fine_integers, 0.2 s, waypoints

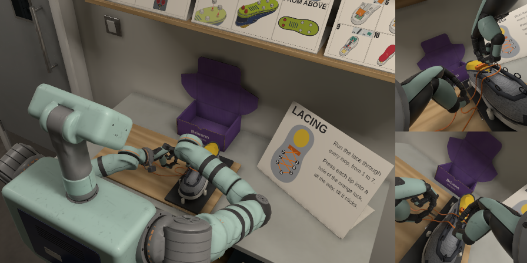R 495 19 133, -2 21 -98, 100 -4 -3, 0, tips 15 30 90, 15 47 91, 5 37 62. L 497 88 100, 32 -46 -83, -93 1 -37, 0, tips 15 -31 91, 16 -43 92, 6 -38 52. Base. Camera -366 -492 1150, 66 37 -65, 49 -87 0
49509,1922,13330,-21432,-20550,-1986,0,1501,3031,8981,1548,4744,9117,543,3665,6215,49678,8791,9973,19695,-21773,8943,0,1510,-3122,9077,1586,-4321,9204,554,-3826,5247,0,0,0

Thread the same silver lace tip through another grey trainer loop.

49051,1145,11969,-21581,-20746,-1939,0,1501,3131,8981,1548,4644,9117,562,3672,6268,49686,7377,9528,19538,-21842,9155,0,1603,-3730,8772,1689,-3809,8891,553,-3779,5305,-1,-7,1
